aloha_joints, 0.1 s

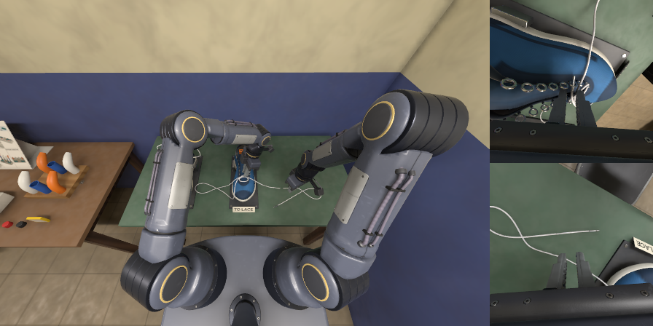R joints -17 33 -27 121 1 26 -37, 386 -216 132, 2 10 -99, -50 86 8, 14. L joints -20 65 15 75 -39 75 160, 473 -4 136, -16 25 -95, -95 -30 8, 13. Torso joints 579. Base. Head 0 54. Camera 47 -1 804, 59 0 -81, 0 -100 0
[-0.344, 1.142, 0.265, 1.301, -0.689, 1.305, 2.798, 0.12, -0.291, 0.584, -0.475, 2.110, 0.017, 0.449, -0.651, 0.12, 0.579, 0.000, 0.000, 0.000, 0.000, 0.942]

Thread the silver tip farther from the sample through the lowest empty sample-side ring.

[-0.346, 1.104, 0.271, 1.322, -0.686, 1.311, 2.780, 0.12, -0.241, 0.546, -0.394, 2.085, -0.056, 0.467, -0.824, 0.12, 0.579, 0.000, 0.000, 0.000, 0.000, 0.942]
